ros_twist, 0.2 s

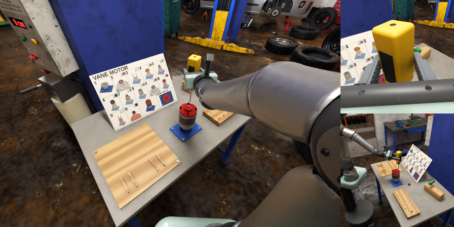R 582 82 320, 97 17 -19, 17 -99 0, 55. Base. Head 2 45. Camera 14 153 645, 70 3 -71, 4 -100 0

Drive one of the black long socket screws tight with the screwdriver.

twist: {linear: {x: -0.001, y: -0.004, z: -0.009}, angular: {x: 0.00, y: 0.00, z: 0.00}}
gripper: {position: 0.045}
cmd_vel: {linear: {x: 0.000, y: 0.000}, angular: {z: 0.00}}
head: {pan: 0.00, tilt: 0.00}
